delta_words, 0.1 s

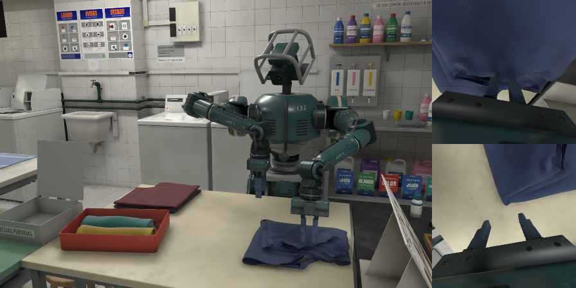R 147 443 1240, 1 100 1, -32 1 -95, 60. L 272 533 1059, -6 97 -23, 95 -1 -30, 20. Base. Camera 1397, 0 22 98, 100 2 0

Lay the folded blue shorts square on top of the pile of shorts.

R right 6 down 11 near 2 tipaway 0 L right 1 up 12 near 3 ccw 2 open 3 B500500500
